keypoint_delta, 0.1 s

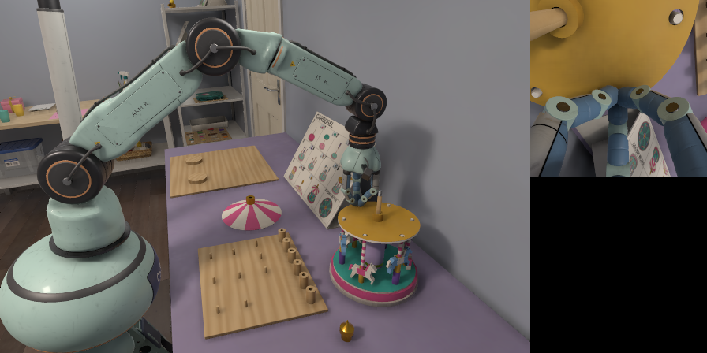R 211 433 758, 0 100 0, -82 0 57, 0, tips 0 -8 148, 5 3 146, -6 3 147. Base. Camera 616, -2 42 91, 100 5 0

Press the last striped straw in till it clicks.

R501501501499500500499500500t500508496i491496496m509496495 B500500500
